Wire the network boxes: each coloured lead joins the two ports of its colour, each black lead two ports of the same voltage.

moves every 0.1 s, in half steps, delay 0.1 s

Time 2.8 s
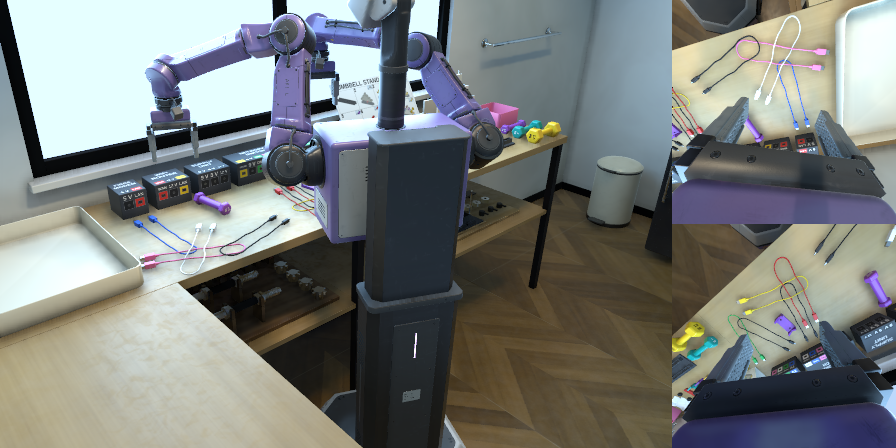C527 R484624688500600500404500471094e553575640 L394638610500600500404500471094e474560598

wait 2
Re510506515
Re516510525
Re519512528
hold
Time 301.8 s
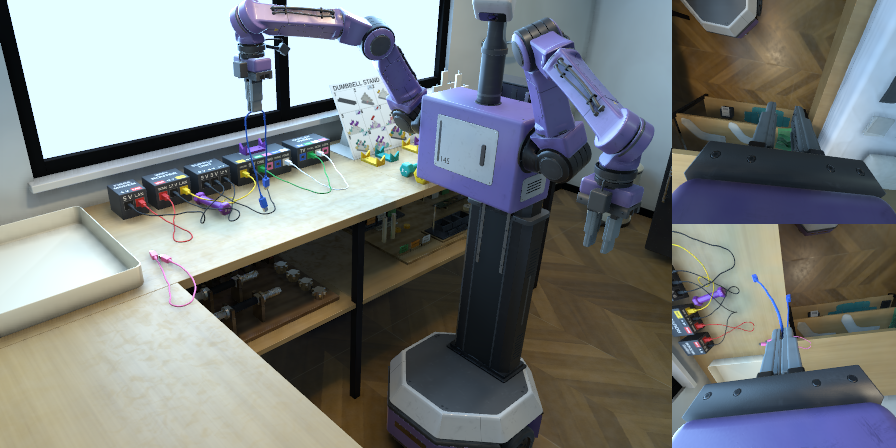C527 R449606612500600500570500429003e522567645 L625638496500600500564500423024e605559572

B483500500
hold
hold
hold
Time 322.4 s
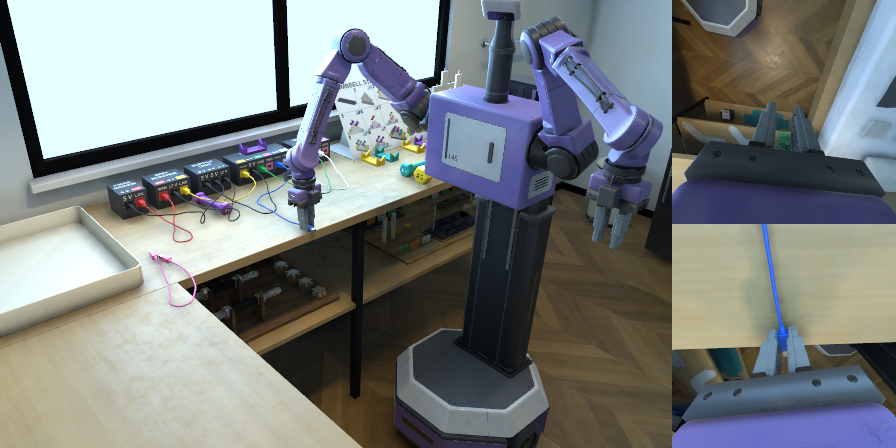C527 R477703639504600497565500576015e508577669 L630638499500600500564500423024e612559577

R500462500
R500426500
R503398501500502500500e556444530
R507384503500512500500e570438530
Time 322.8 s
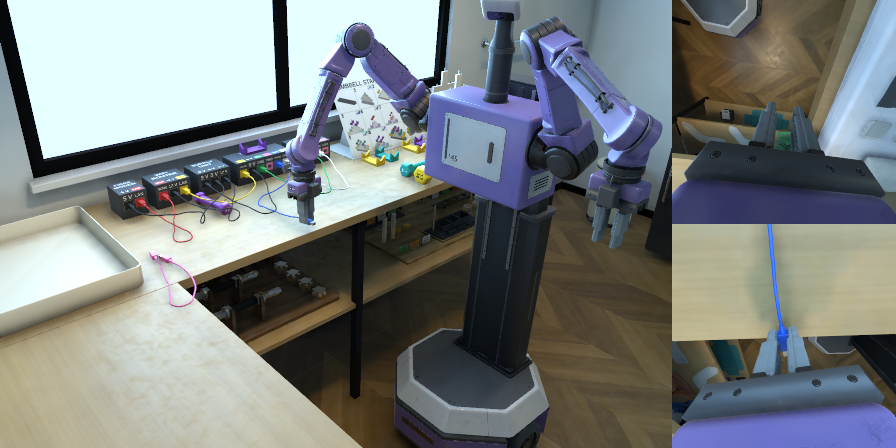C527 R476695639504600496565500576015e511573671 L629638499500600500564500423024e612559577

R516394506502526499500
R527446511502548499500
R532500520501568497500
R523532535499580498500
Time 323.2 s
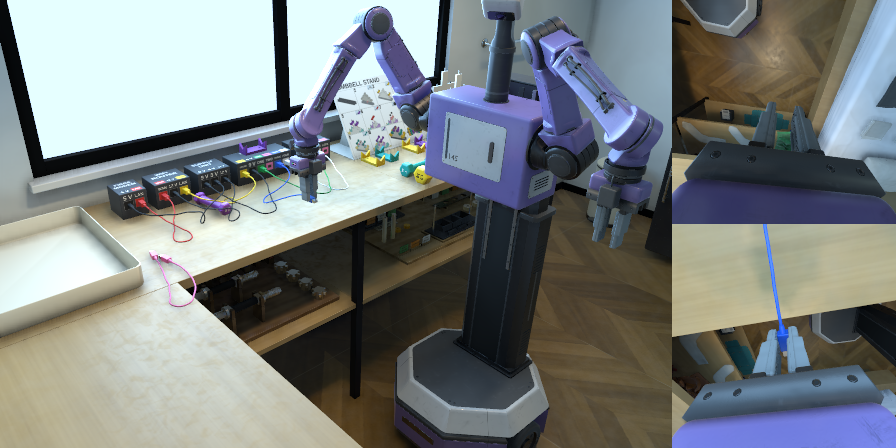C527 R480680640503600496578500563015e523563676 L630638499500600500564500423024e612559577

R505532554500584500500
R478510576500584500500
R458490592500584500500
R444476604500584500500
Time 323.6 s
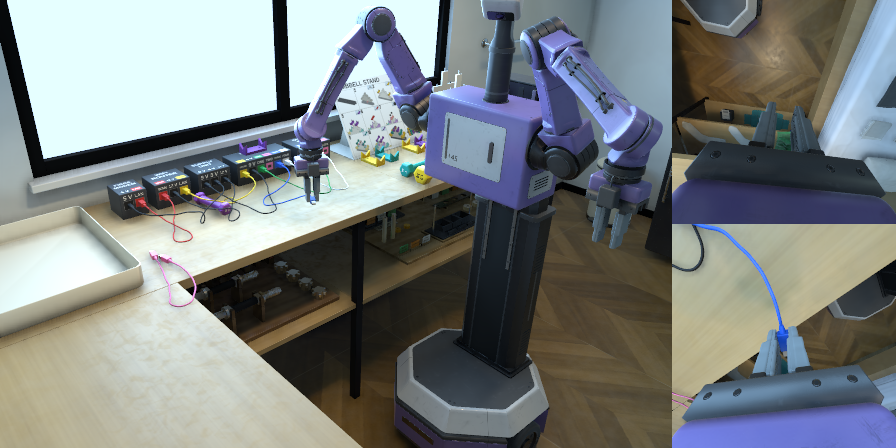C527 R479684650501600495599500516015e525562673 L630638499500600500564500423024e612559577

R440472609502584499500
R445472613502582499500
R454476616503582501500e500500507
R468480619503582501500e499500506
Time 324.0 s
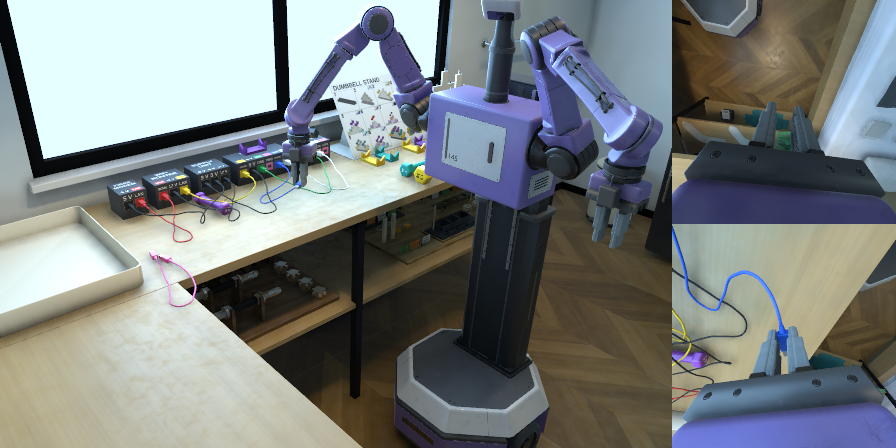C527 R469680669499600495594499466015e525562678 L630638499500600500564500423024e612559577

R479486621503584501500e496502505
R495492623500584500500e495502511
R503496625500584500500e493504514
R510498628502584499500
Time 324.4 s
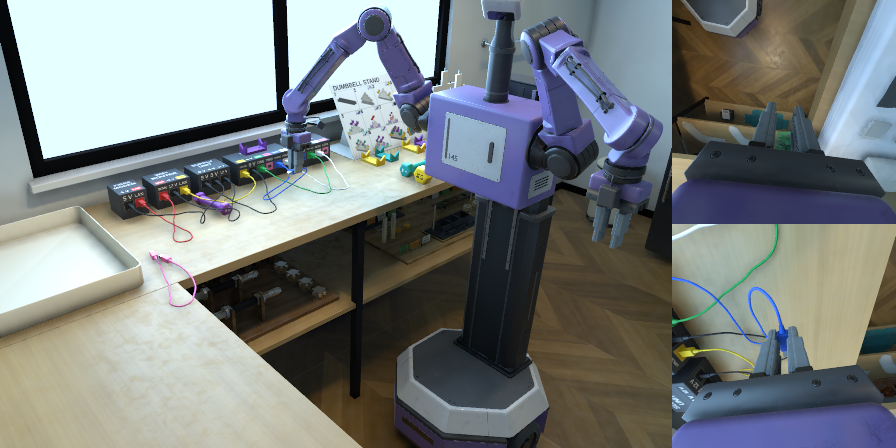C527 R465677690496600496565499424015e524562680 L630638499500600500564500423024e612559577

R514500627502582499500
R515502629502582499500
R517500628503582501500
R517500628503584501500
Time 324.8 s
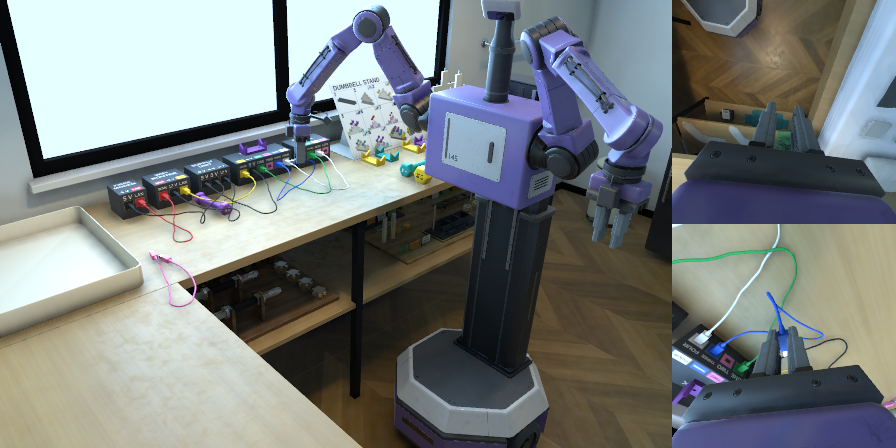C527 R467677713495600498520499402015e522563684 L630638499500600500564500423024e612559577

R517498625502584499500
R521496620500584500500
R522492614500582500500
R528492608503582501500
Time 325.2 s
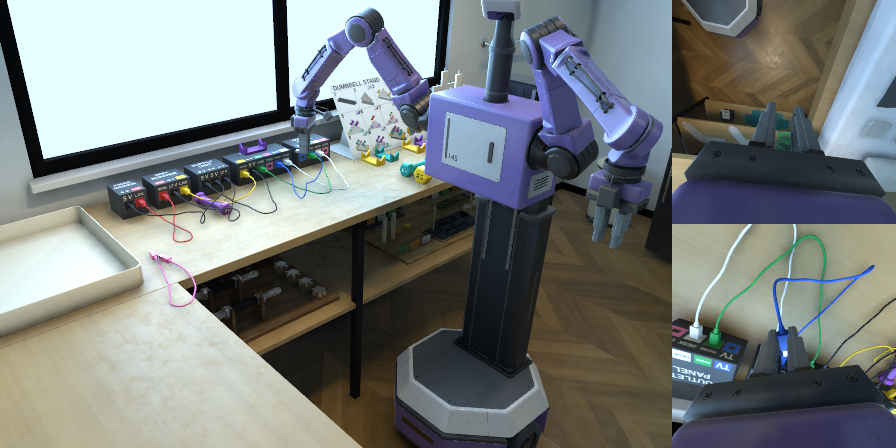C527 R470677735496600501468499405015e518567689 L630638499500600500564500423024e612559577

R530498600502580499500
R527526581502566499500
R518560560500548500500
R507586536500526500500
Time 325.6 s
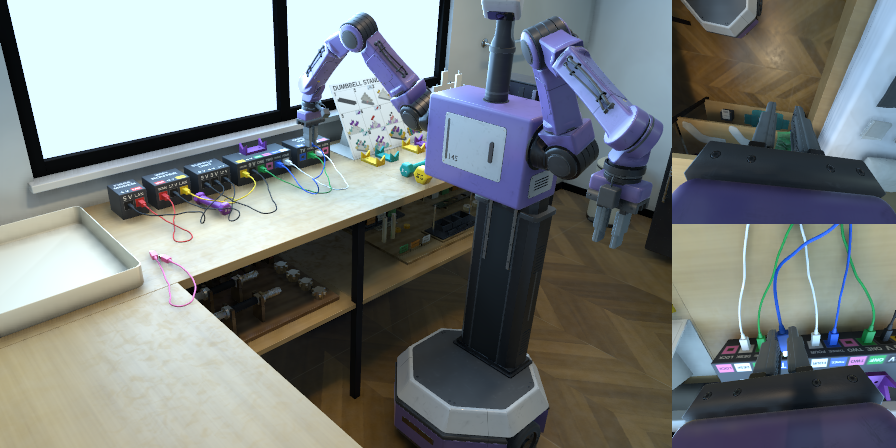C527 R474678752497600503430500429015e513571694 L630638499500600500564500423024e612559577

R500592522e465550537
R489570517e471544529
R484542520
R485516514
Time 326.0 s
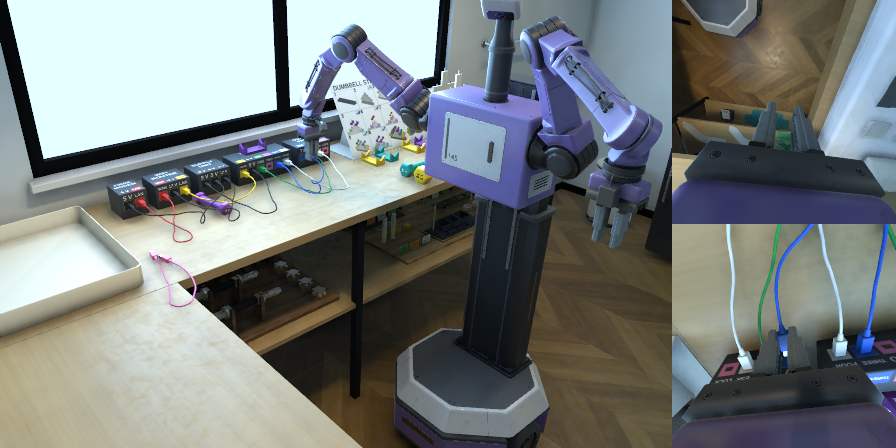C527 R474693756498600503424500434015e507580701 L629638499500600500564500423024e612559577

R494506509501500502500
hold
R500500500
hold
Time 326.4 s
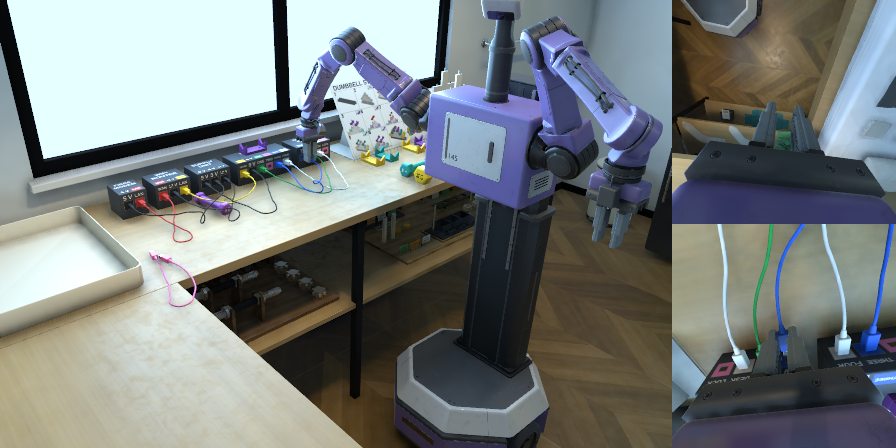C527 R472694758497600503425500434015e506582703 L630638499500600500564500423024e612559577

hold
R495498503
R492496505503500501500
R488498510
R485498514
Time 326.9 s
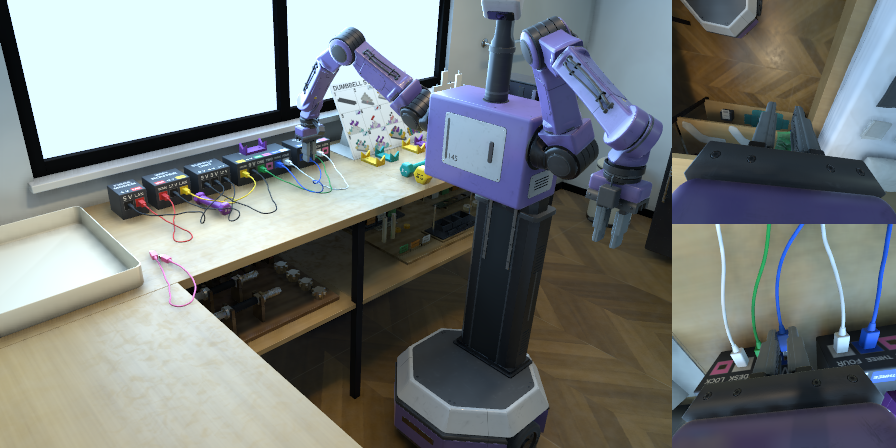C527 R471694758497600504424500434015e506582703 L630638499500600500564500423024e612559577

R484500520501500502500
R481500522502500503500
R479500523
R479500523505500504500
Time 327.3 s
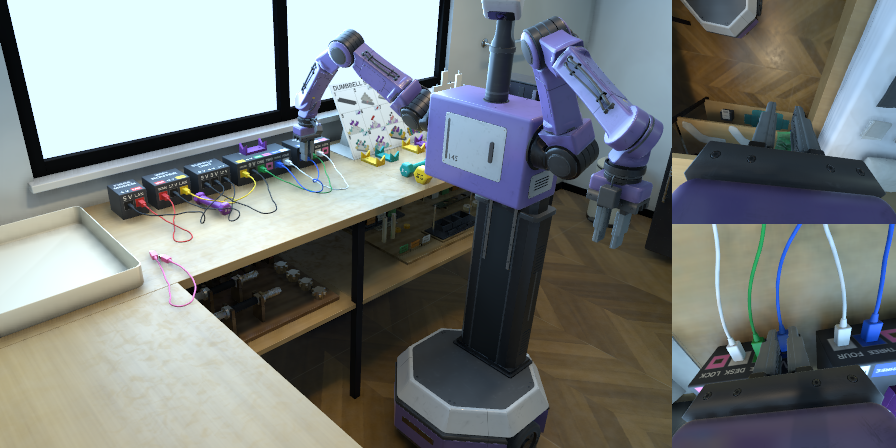C527 R469694761496600504425500434015e505584704 L630638499500600500564500423024e612559577

R479500523
hold
R489500512
R493498507504500502500
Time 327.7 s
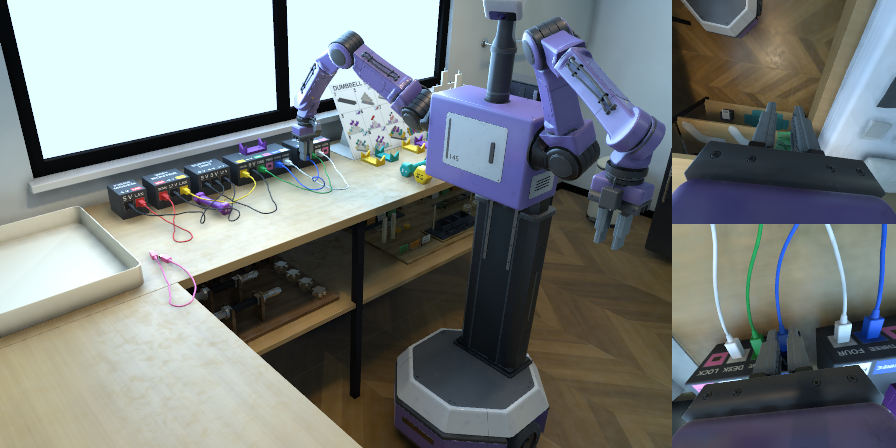C527 R469694762497600504425500434015e504586706 L630639499500600501564501424024e612559577

R497498502501500502500
R501498497
R501498497500500500500
hold
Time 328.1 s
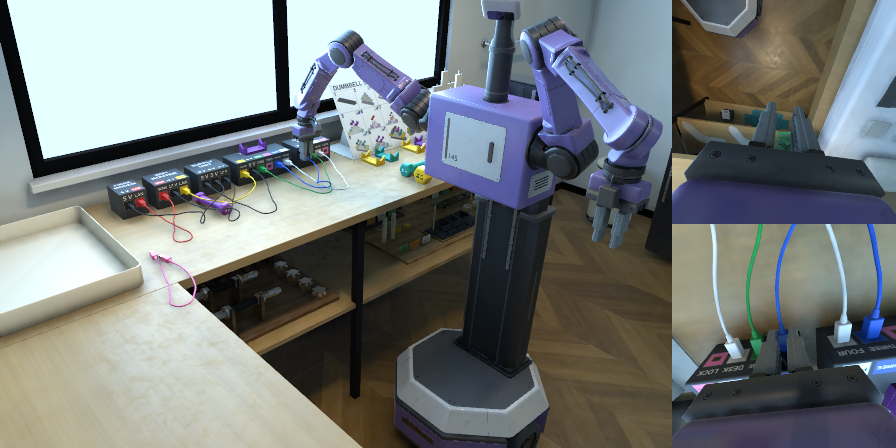C527 R469694762496600504424500434015e505585705 L629638499500600500564500423024e612559577

R502498496500500500500
hold
hold
R503498498500500500510
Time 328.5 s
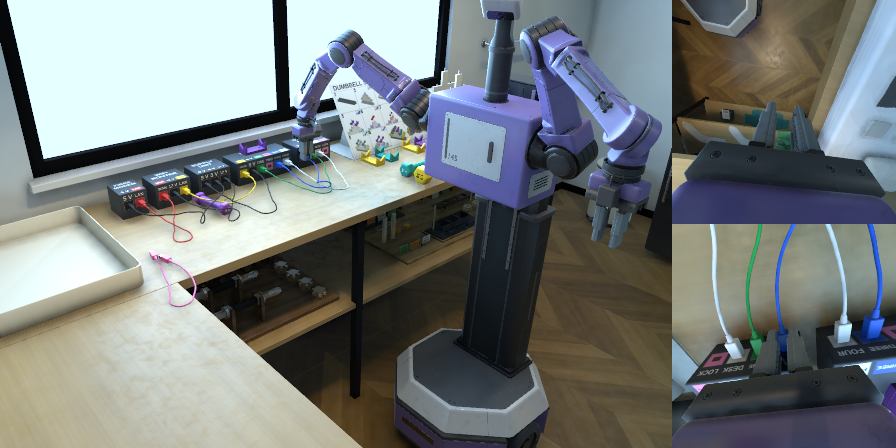C527 R469694762496600505424500435015e505584705 L629638499500600500564500423024e612559577

hold
hold
hold
R500498500
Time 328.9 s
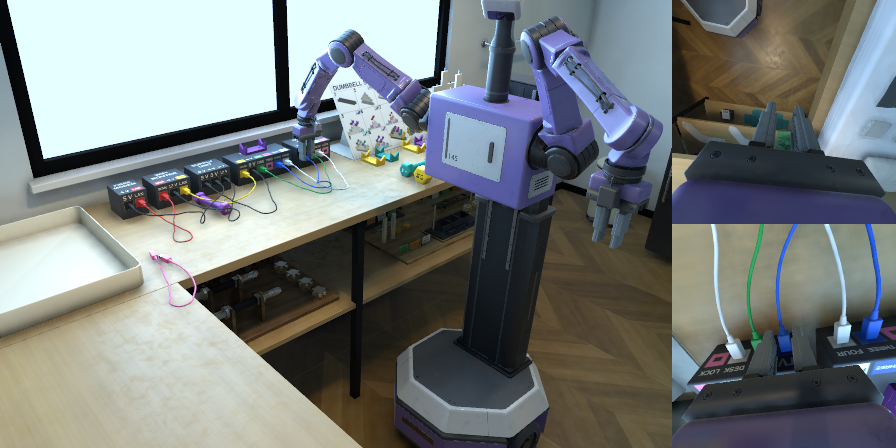C527 R469694761496600505424500435025e505584705 L630638499500600500564500423024e612559577

R504484495
R507468486
R512450463500496500500
R512442437500490500500
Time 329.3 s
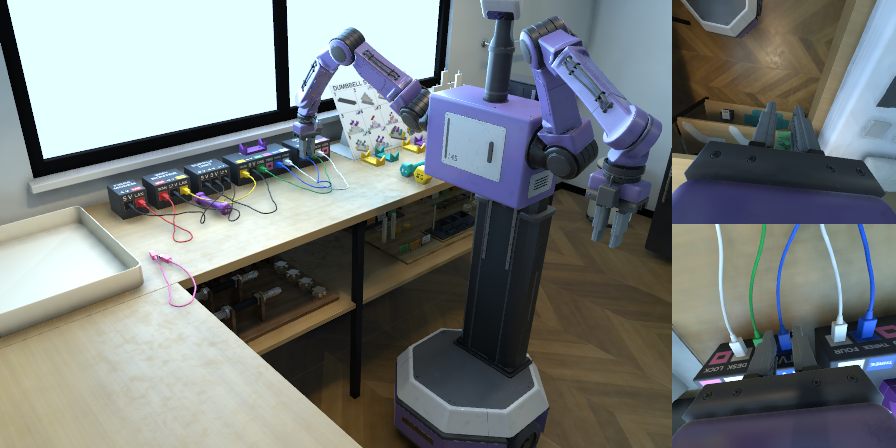C527 R470690760496600505424500435025e506583703 L630638499500600500564500424024e612559577

R505456406499482498500
R497476382499476498500
R491494370499472498500
R488498365499470498500
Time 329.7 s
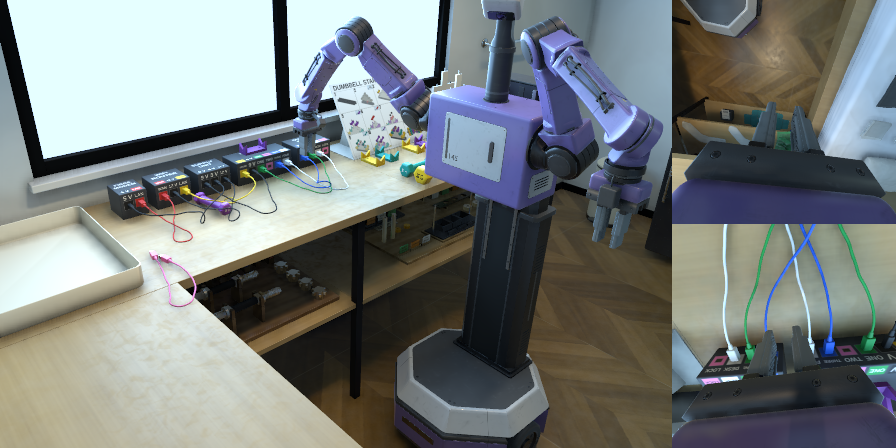C527 R471683744496600504432500427025e510574693 L630638499500600500564500424024e612559577

R489500363499470498500
R489498363496470498500e521482426
R490500365496470498500e522486428
R490500365497470499500e523488432
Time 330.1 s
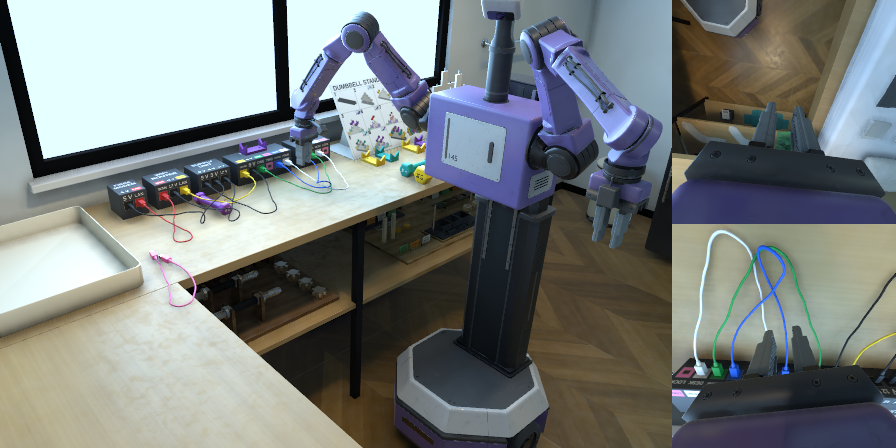C527 R469683720496600503446500416025e514569680 L630638499500600500564500423024e612559577

R489500363499470498500
R489498363499470498500
R488498365499472498500
R490498365497472499500
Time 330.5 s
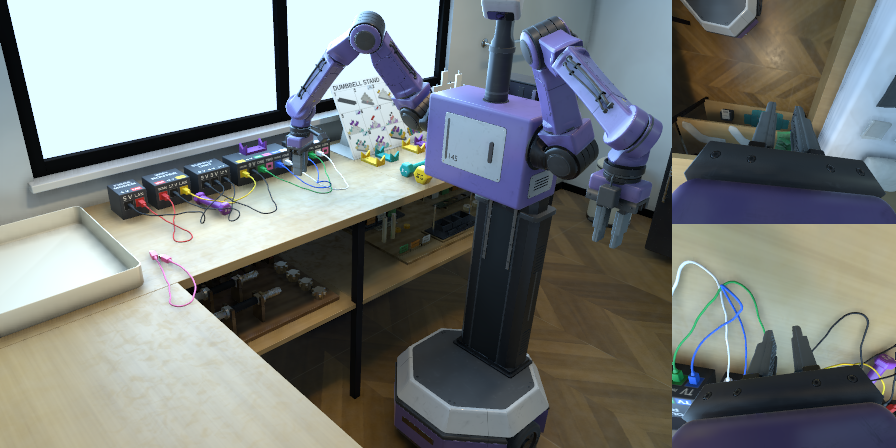C527 R468683696496600502463501407025e519567667 L630638499500600500564500423024e612559577

R489498366497472499500
R489498366499470498500
R488500365499470498500
R489500363499470498500
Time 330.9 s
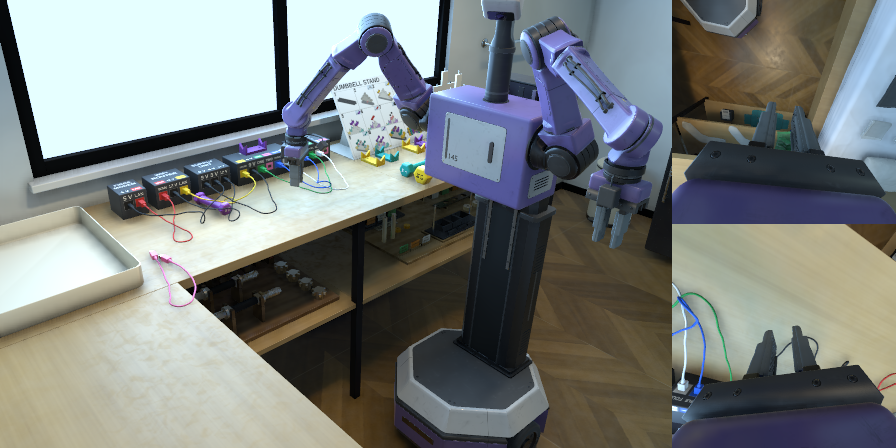C527 R466683672497600502479501402025e524567657 L630638499500600500564500423024e612559577

R489498363496470498500
R489498363496470498500e515520450
R488498365497470499500e512524449
R488498365499472498500
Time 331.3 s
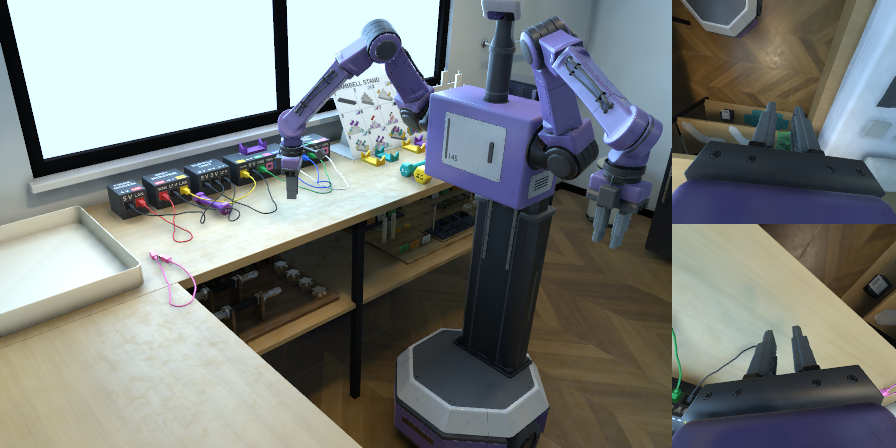C527 R465683649498600500498500400025e527570648 L630638499500600500564500423024e612559577

R488498365499472498500
R489498366499472498500
R490500365499470498500e491528475
R490500365499470498500
